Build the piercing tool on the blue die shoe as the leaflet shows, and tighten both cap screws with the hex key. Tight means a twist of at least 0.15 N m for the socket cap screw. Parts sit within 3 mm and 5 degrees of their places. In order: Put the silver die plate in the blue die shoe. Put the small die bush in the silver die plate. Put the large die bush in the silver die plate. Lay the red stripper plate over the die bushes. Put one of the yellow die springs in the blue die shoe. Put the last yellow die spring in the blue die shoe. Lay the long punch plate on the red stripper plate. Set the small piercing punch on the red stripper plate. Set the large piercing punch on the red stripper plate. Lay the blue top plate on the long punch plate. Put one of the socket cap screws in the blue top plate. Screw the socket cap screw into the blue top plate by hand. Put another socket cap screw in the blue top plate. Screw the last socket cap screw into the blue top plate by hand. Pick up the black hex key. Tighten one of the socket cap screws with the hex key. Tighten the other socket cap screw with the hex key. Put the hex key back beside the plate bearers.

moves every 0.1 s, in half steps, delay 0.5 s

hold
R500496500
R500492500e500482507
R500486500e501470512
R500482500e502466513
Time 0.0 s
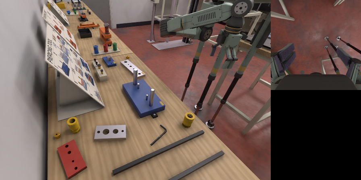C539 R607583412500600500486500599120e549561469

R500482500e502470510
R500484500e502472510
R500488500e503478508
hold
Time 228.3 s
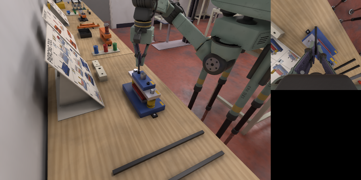C539 R508574391500600500590500456005e550540467

R504502492500544500500e494504495
R503502493499540498500e494502495
R501502492499538498500e492504496
R501502492500538500500e488506494
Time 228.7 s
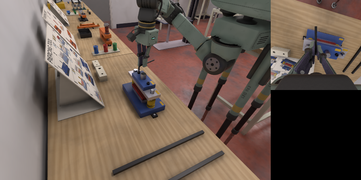C539 R511574389500600500554500416005e550539467

R501502492500538500500
R501502492500540500500
R500502493500538500500e505484494
R499502491500538500500e495498493
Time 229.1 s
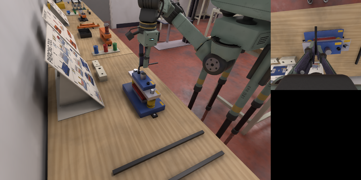C539 R512574388500600499526500404005e549539466

R499502491500540500500e487508492
R499502491500540500500e493502493
R497502492500540500500e501490494
R497502492500540500500e497496495
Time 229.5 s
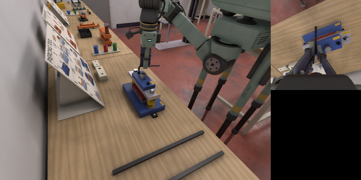C539 R512574386499600500499500400005e549537465

R495502493500538500500e489506495
R500500500500500500500e500500500
hold
hold
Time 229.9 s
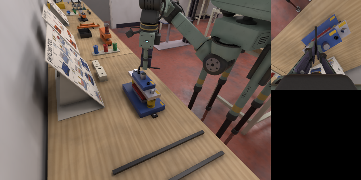C539 R512574384499600500472500404005e548537463

hold
hold
hold
R500500503500498500500
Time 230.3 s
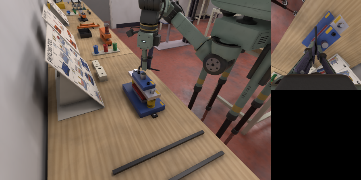C539 R512574383499600500465500406005e547537463

R500500503500494500500
R500498503500494500500
R500494500
R500490500
R500488500
R500492500
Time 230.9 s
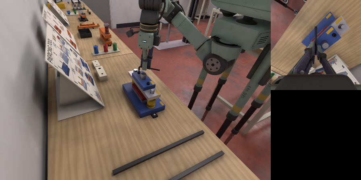C539 R512574383499600500466500406005e547537463

R500496500
hold
hold
hold
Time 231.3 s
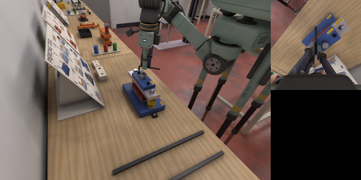C539 R512573384499600500468500405005e547537463

R500494500
R500488500500496500500
R500480497500486500500
R501476494502472499500
R501476492502452499500
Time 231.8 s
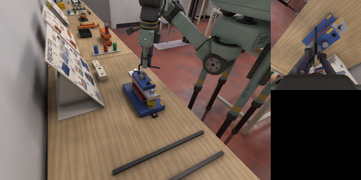C539 R512572384499600500468500405005e547537463

R502478489502436499500
R504484488500422500500
R504490485500416500500
R503494483502414499500e481510484
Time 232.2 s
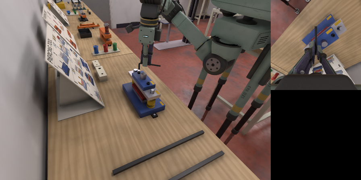C539 R512569383499600500478500402005e546536462

R502496486502416499500e487502485
R504498485502414499500e495494489
R502500486499414498500e490502490
R502502486499414498500e493500490
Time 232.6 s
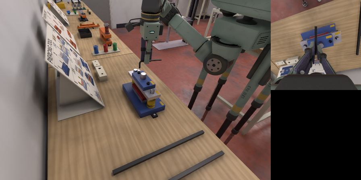C539 R512565381500600500530500405005e540542458

R502506486499414498500e497496492
R505508487500414500500e494500492
R505508487500416500500e494502492
R502512486499414498500e491506491
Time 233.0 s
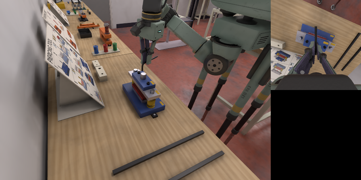C539 R513565378500600501579500439005e538541455

R502514486499420498500e494504495
R502516489499436498500e498500497
R503518493500452500500e496506498
R502516496500472500500
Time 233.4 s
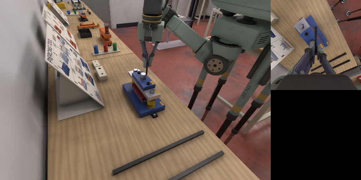C539 R514566375501600500600499496005e536541454

R500514497500488500500
hold
hold
hold
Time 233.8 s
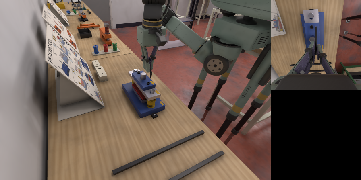C539 R514569372502600501591498542005e535542453

hold
R497500500
R494500499500498500500
R490502497
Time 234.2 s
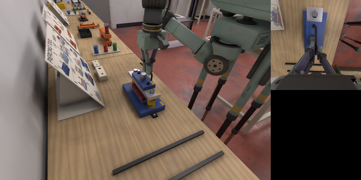C539 R514571372502600501588498547005e535544453

R490502497498498501500
R489502495
R490500497500498503500
R492500496
hold
R497502500
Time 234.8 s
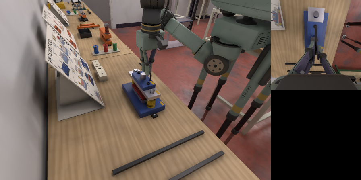C539 R513571372501600500588499548005e534544452

R498506501
R498510501
R500510500
R500510500
